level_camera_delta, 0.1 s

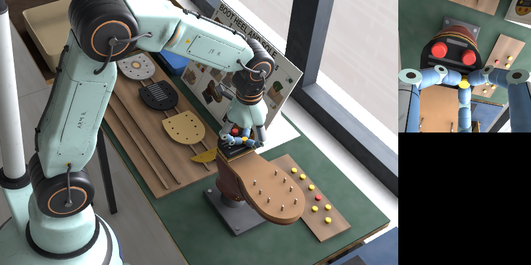R 117 928 869, 0 100 0, 96 0 27, 11, tips 0 -14 132, 11 6 131, -12 7 132. Base. Camera 1947, 0 72 70, 100 -1 0

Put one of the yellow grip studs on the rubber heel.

R500500500500500500489t500499500i499500500m501500500 B500500500
